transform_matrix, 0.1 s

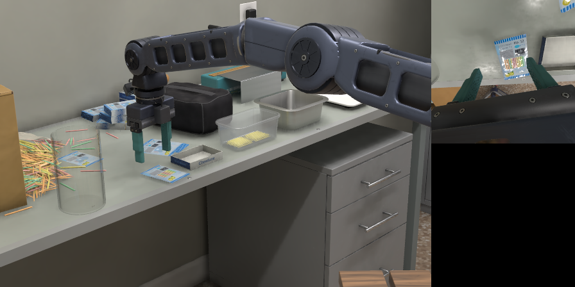R 893 630 64, 0 0 -100, 81 -58 0, 80. Camera -643 416 648, 94 4 -35, 4 -100 -3
matrix: 0.584 0.812 -0.002 0.893 0.812 -0.584 0.000 0.630 -0.001 -0.002 -1.000 0.064; gripper: 0.080

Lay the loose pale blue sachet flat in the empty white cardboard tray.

matrix: 0.584 0.812 0.003 0.897 0.812 -0.584 0.001 0.630 0.002 0.002 -1.000 0.049
